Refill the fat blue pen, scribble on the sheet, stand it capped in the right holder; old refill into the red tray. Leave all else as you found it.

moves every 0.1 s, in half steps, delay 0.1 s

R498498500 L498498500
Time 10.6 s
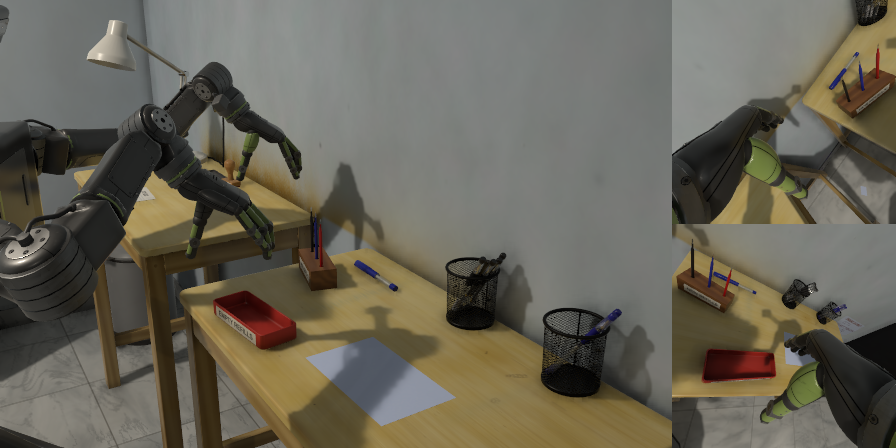C519 R460596512500600500599500510096t515488623i521606624m504606625r487607622l472604602e419574439 L466596616499600500401499489096t515512623i521394624m504394625r487393622l472396602e393586657

R498494500 L498494500
R498484500e500486500 L498482500e500486500
R498468500e500470500 L498468500e500470500
R498456500e500460500 L498456498e500460500
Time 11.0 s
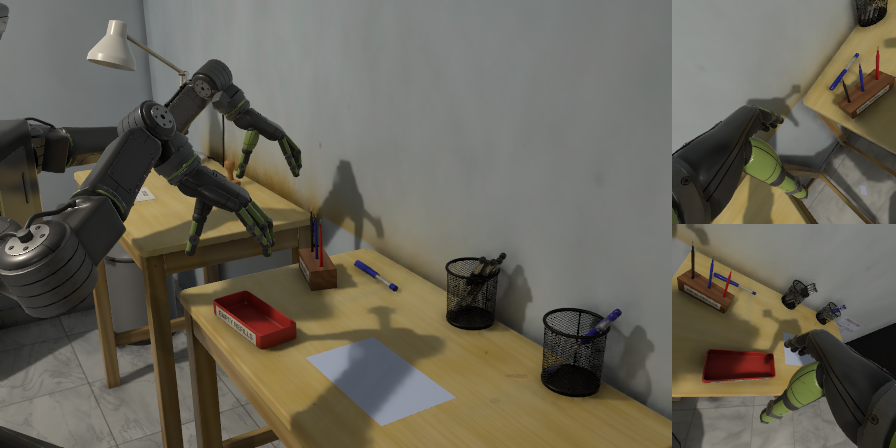C519 R460594512500600500599500510096t515488623i521606624m504606625r487607622l472604602e419573439 L466593617499600500401499490096t515512623i521394624m504394625r487393622l472396602e393585657

R498448498e502454502 L498448498e504454498
R498454498e500460500 L498452500e502460498
R498456500e500460500 L498458500e500460498
R498456500e500456500 L498456498e500456500
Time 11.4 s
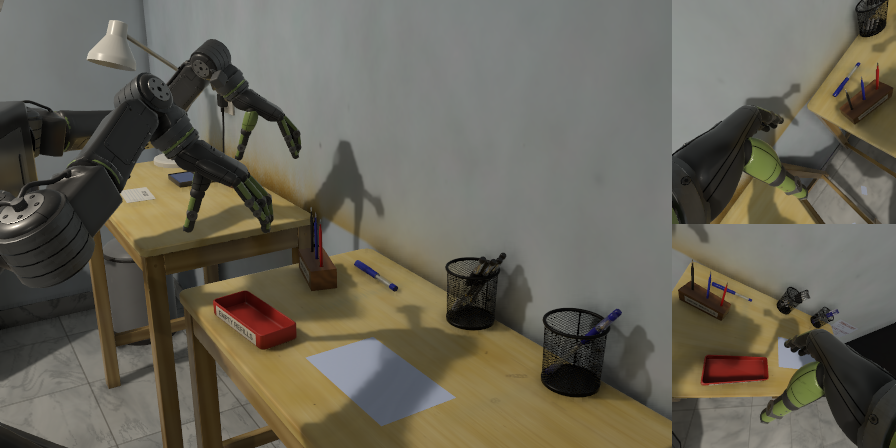C519 R460584512500600500599500510096t515488623i521606624m504606625r487607622l472604602e419564439 L466584617499600500401499489096t515512623i521394624m504394625r487393622l472396602e393576657

R498454500e500456500 L498454500e500456500
R498456498e500458500 L498454500e500458500
R498456500e500458500 L498454500e500458500
R498456500e500460500 L498458500e500460500
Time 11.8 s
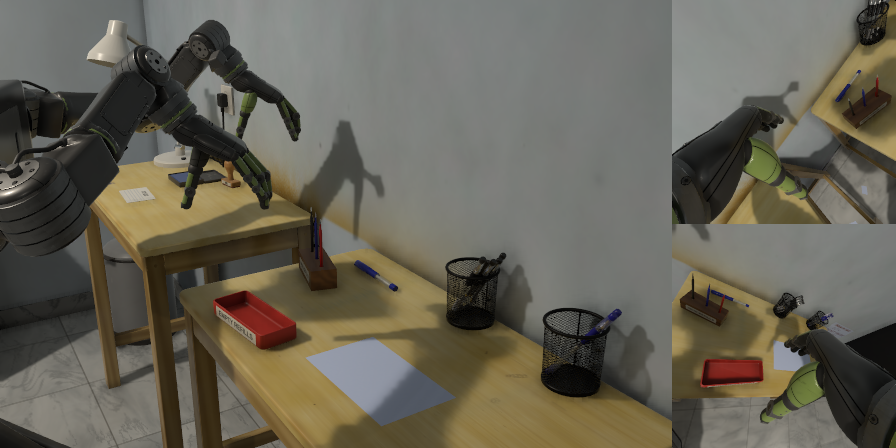C519 R460574512500600500599500510096t515488623i521606624m504606625r487607622l472604602e419554439 L466574616499600500401499489096t515512623i521394624m504394625r487393622l472396602e393566657

R498458500e500462500 L498458500e500462500
R498460500e500462500 L498460498e500462500
R498466498e500464498 L498464498e498464500
R498476498e498472498 L496476500e496472502
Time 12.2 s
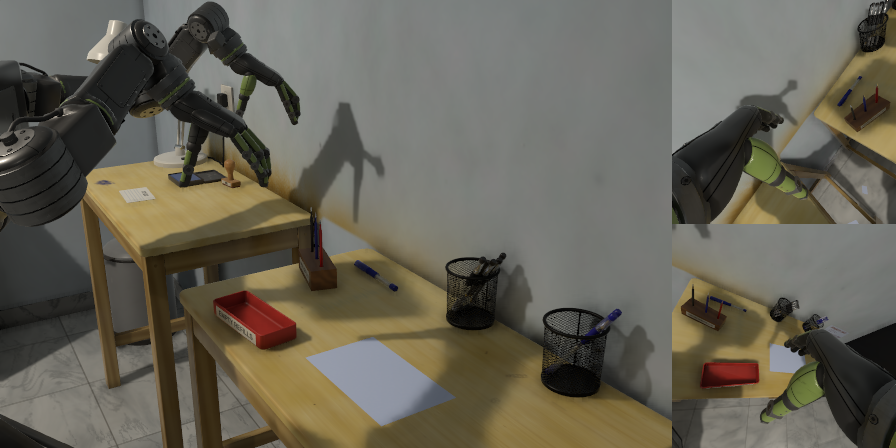C519 R460566512500600500599500510096t515488623i521606624m504606625r487607622l472604602e419546439 L466566616499600500401499490096t515512623i521394624m504394625r487393622l472396602e393558657

hold
L498498500
hold
hold
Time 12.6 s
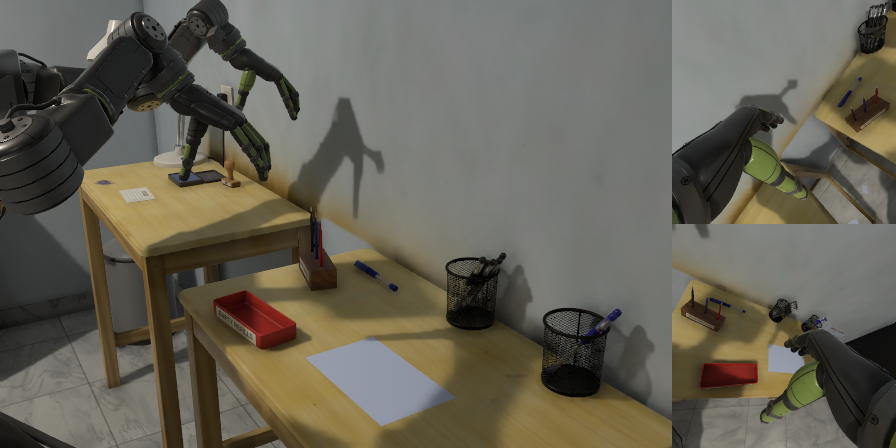C519 R460564512500600500600500510096t515488623i521606624m504606625r487607622l472604602e419542438 L466564617499600500401499489096t515512623i521394624m504394625r487393622l472396602e392554657

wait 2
R496500504504500500500
R493502511508502505500
R488506519515502509500e502506500
R483510529523504514500e498504496
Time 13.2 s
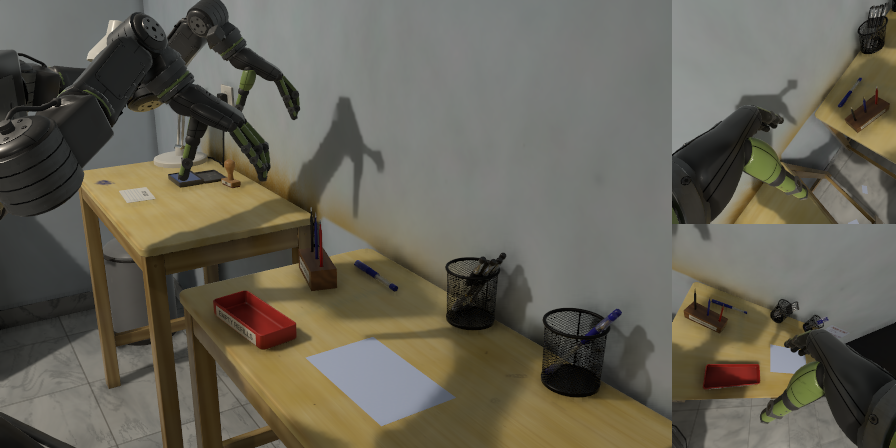C519 R459565513499600503600501510096t515488623i521606624m504606625r487607622l472604602e419543439 L466564616499600500401499489096t515512623i521394624m504394625r487393622l472396602e393554657

R478512538530506519500e498506498
R474512548540508524500e496508498
R467508555545512530500e496514496
R462502561551516539500e496514496
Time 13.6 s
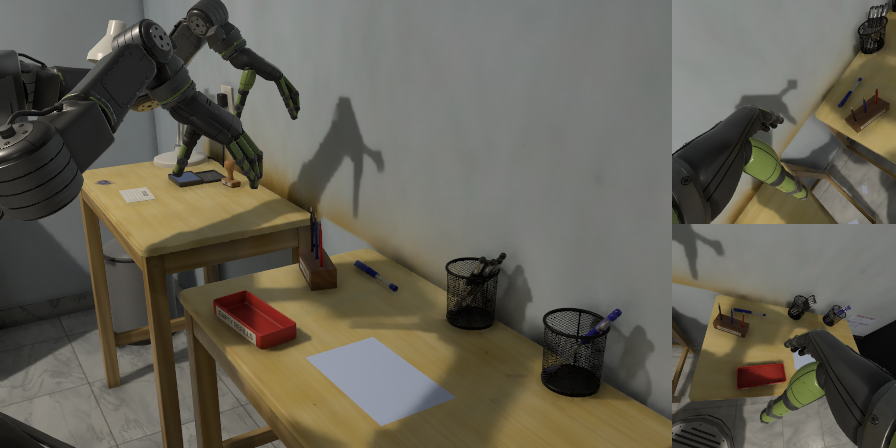C519 R455567522486596525599513507096t515488623i521606624m504606625r487607622l472604602e418544438 L466564616499600500401499490096t515512623i521394624m504394625r487393622l472396602e393554657

R458494566558522549500e495516493
R458482568561526558500e495518493
R460472567564530566500e493520493
R468458561565536576500e493520493
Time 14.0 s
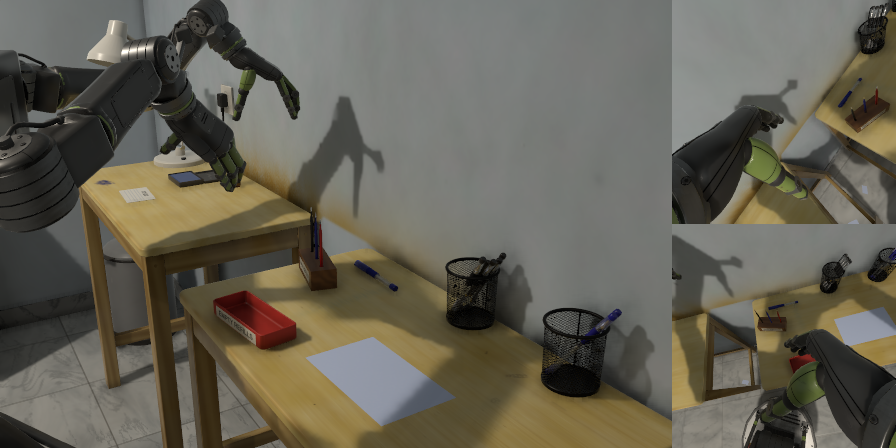C519 R446566538464568564590544504096t515488623i521606624m504606625r487607622l472604602e417547437 L466564617499600500401499489096t515512623i521394624m504394625r487393622l472396602e393554657

R479442554566542586500e491520491
R494434546567544597500e492524495
R513426531567546605500e489524491
R535430515566546615500e489526493
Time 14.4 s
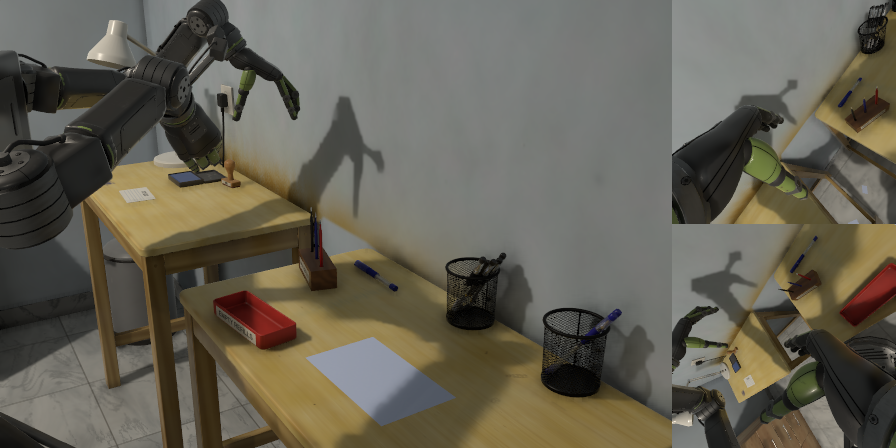C519 R442552551465503594550585516096t515488623i521606624m504606625r487607622l472604602e416552435 L466564617499600500401499489096t515512623i521394624m504394625r487393622l472396602e393554657

R555434497567546621500e485524489
R558432477565542620500e480506478
R550430454562538614500e473490469
R546438440562536612500e467486465
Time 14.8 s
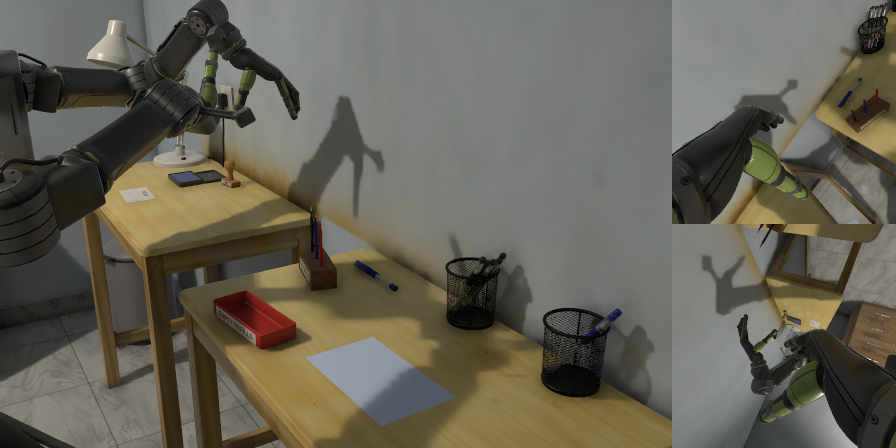C519 R454535551521449583483582555096t515488623i521606624m504606625r487607622l472604602e412555433 L466564617499600500401499490096t515512623i521394624m504394625r487393622l472396602e393554657

R547456430562536612500
R547480422562536610500
R546500416564536608500
R540522415565536606500
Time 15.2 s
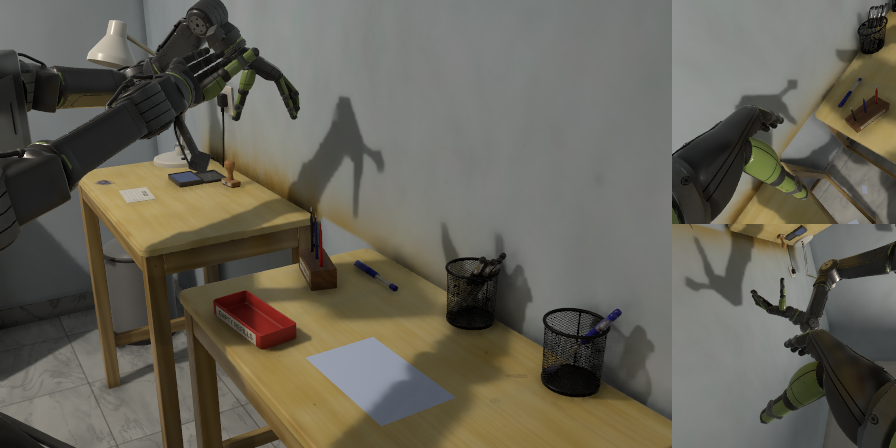C519 R467527535580462546458519589096t515488623i521606624m504606625r487607622l472604602e405551425 L466564616499600500401499489096t515512623i521394624m504394625r487393622l472396602e393554657

R530540414563538602500e462486472
R518554415559540596500e464480477
R506564416558542590500e462482476
R493570421555544583500e466488481
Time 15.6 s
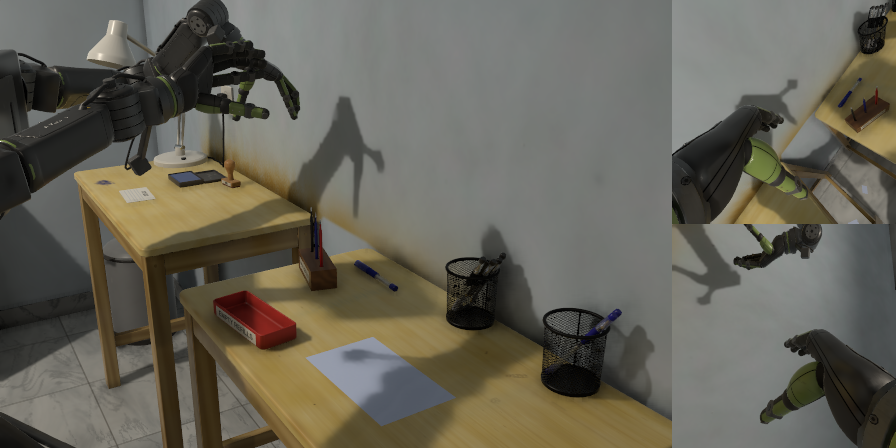C519 R475537515597519514496454589096t515488623i521606624m504606625r487607622l472604602e396548419 L466564616499600500401499489096t515512623i521394624m504394625r487393622l472396602e393554657

R483570426549546575500e468488481
R474572433544544568500e471492487
R465566439539544560500e471490485
R461562446533542553500
